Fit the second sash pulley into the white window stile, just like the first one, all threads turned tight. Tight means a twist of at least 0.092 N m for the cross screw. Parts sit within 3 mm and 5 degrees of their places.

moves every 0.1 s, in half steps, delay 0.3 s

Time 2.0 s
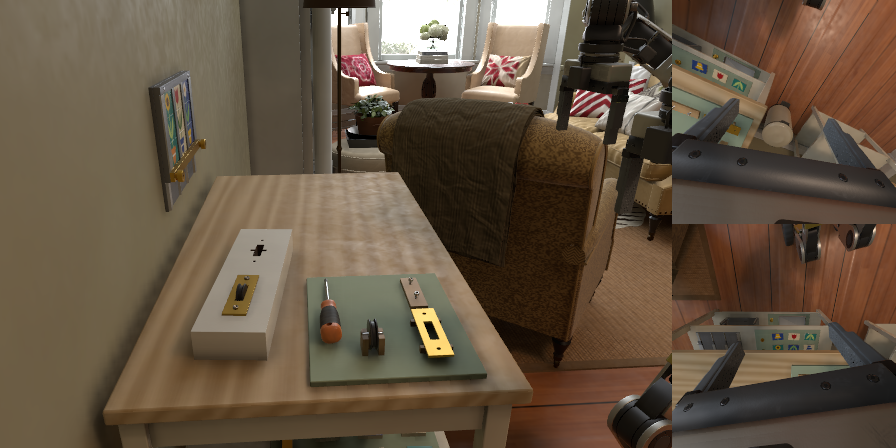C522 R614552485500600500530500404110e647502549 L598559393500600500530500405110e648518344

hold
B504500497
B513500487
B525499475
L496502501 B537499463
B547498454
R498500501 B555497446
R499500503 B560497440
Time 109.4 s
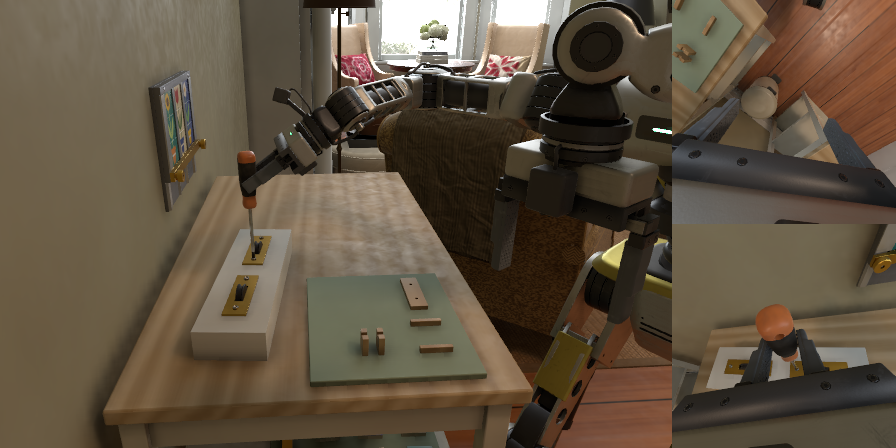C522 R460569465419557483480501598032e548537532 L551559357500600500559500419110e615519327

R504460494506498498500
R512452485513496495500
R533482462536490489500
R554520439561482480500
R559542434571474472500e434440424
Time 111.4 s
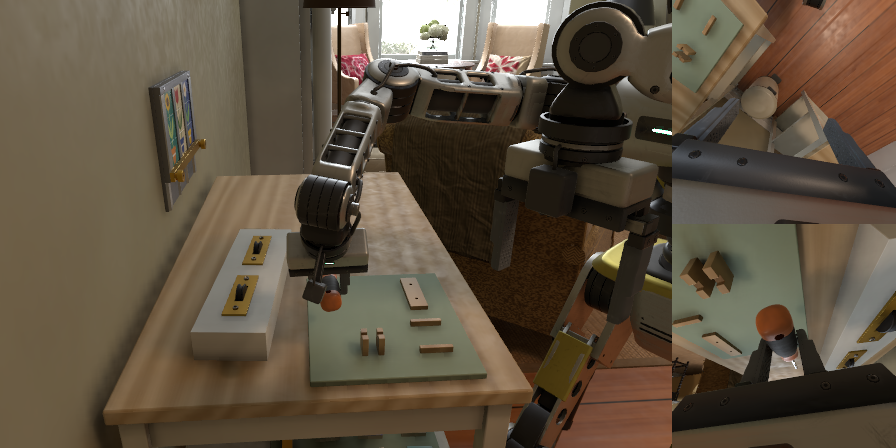C522 R497602428503586552400506496032e521528463 L551559357500600500559500419110e615519327

hold
R500514500
R498530501
R498534501
R500528500
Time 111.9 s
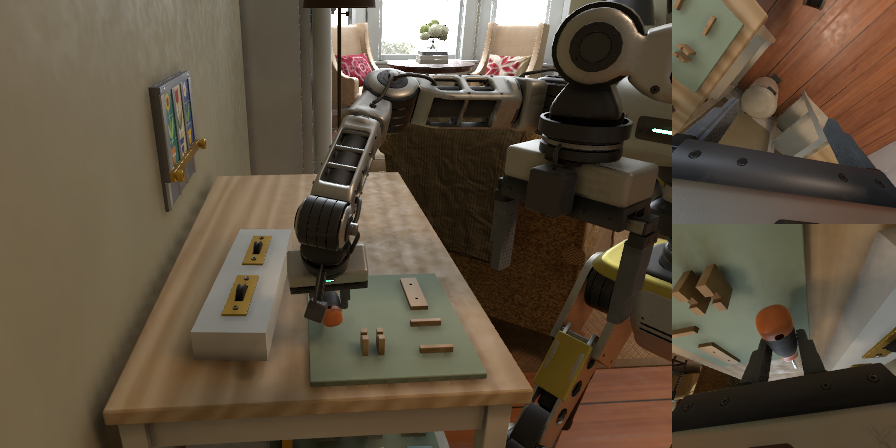C522 R497607428503586551400506495032e520532462 L551559357500600500559500419110e615519327

R500516500
R500506500500500500521
hold
hold
hold
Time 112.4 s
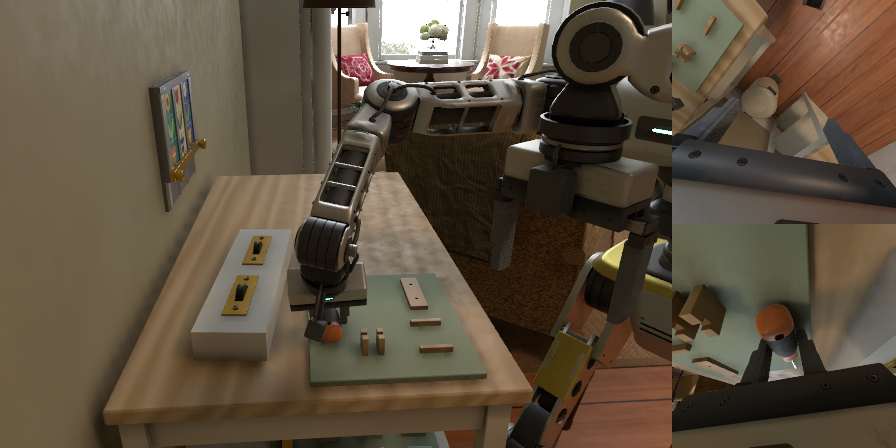C522 R497614428503586552400506495032e521536460 L551559357500600500559500419110e615519327

hold
hold
R500478500
R502452499498500501540
R510432503492500501540
R520424508484500502540
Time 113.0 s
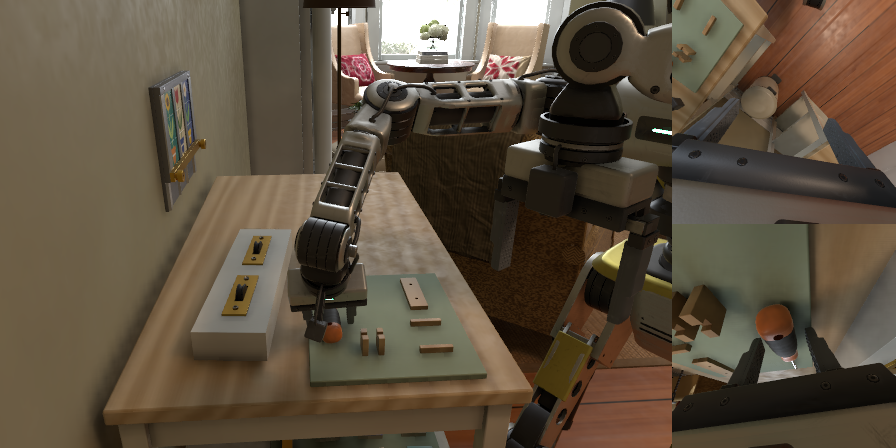C522 R497614428503586552400507495053e521535461 L551559357500600500559500419110e615519327

R535428513473500502516
R547440517467498502500e508462602
R542456514472498500500e510476579
R527472509485500499500e509486548
R512488504493500498500
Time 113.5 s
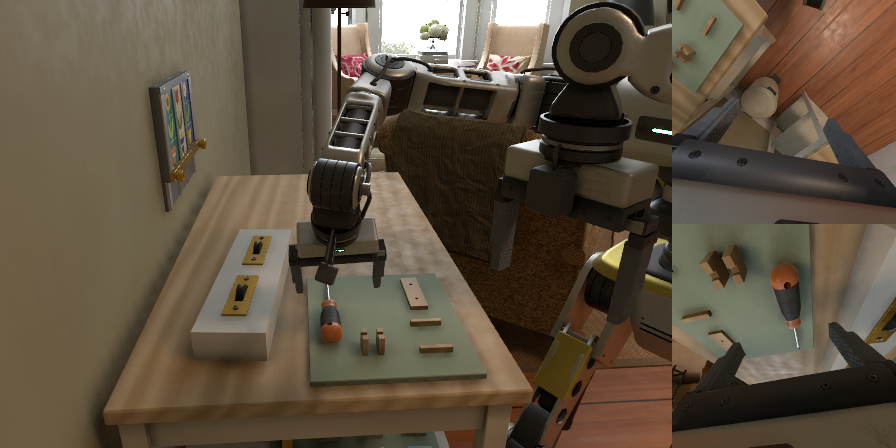C522 R502597430502592540400504494110e520526474 L551559357500600500559500419110e615519327

hold
hold
R500500500
hold
hold
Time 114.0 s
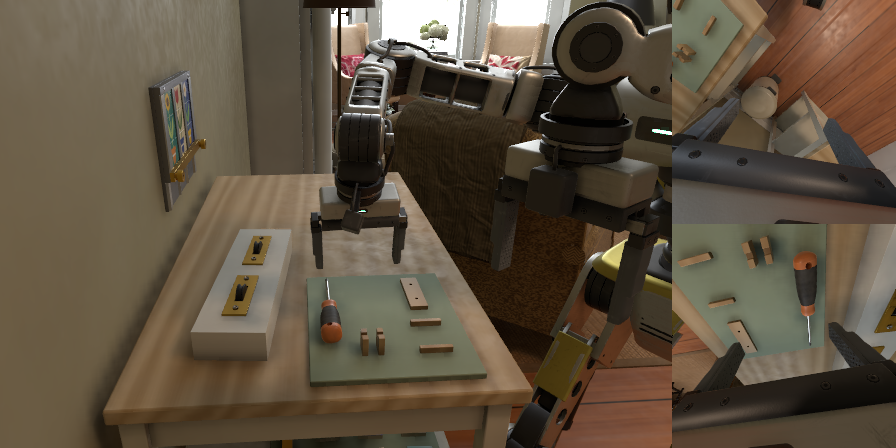C522 R508590432501597526400503492110e522522487 L551559357500600500559500419110e615519327

hold
hold
hold
hold
hold
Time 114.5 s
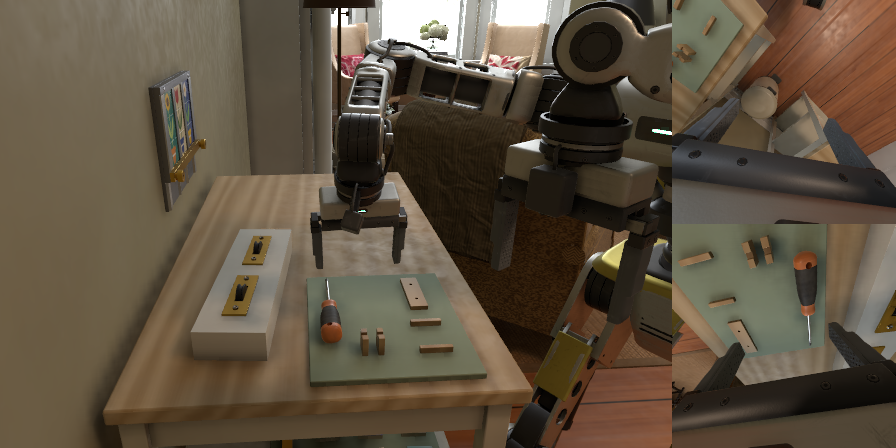C522 R508590432501596526400504492110e522522487 L551559357500600500559500419110e615519327

hold
hold
hold
hold
hold
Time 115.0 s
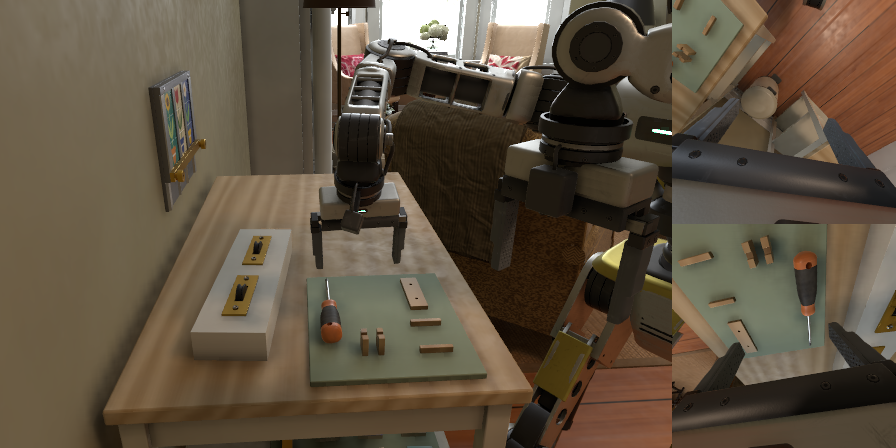C522 R508590432501596526400504492110e522522487 L551559357500600500559500419110e615519327

done
